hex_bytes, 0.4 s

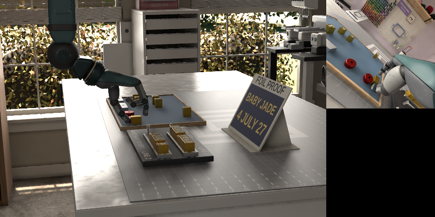R -77 312 1344, 30 95 6, 93 -31 18, 20, tips 15 22 124, 15 72 126, 6 43 74. Base. Camera 348, 0 22 98, 100 2 0

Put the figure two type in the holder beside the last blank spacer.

8027FD812800800800E6C7FF84E80080277F7FB800800800800800800
